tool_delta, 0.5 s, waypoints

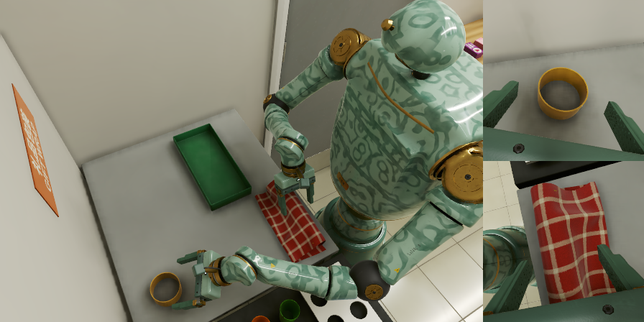R 180 936 561, 17 92 -36, -89 -2 -45, 84. L -151 948 327, -82 57 0, 0 0 100, 110. Base. Camera 1026, 1 79 61, 100 -1 0

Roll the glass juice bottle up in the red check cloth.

R499490500501501501500 L500500500 B500500500
